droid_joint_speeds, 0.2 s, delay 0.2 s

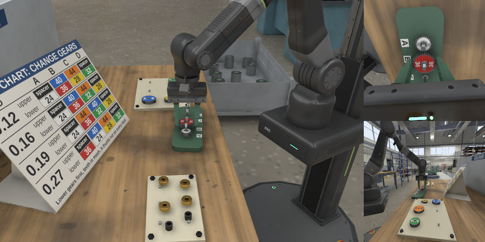R joints 3 34 95 0 51 117, 503 -90 47, 0 0 -100, 86 -50 0, 47. Torso joints 393. Camera 924 622 529, -43 -75 -50, -87 49 0

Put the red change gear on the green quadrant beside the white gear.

[0.01, 0.04, 0.02, 0.00, -0.06, -0.01, 0.66, 0.000]
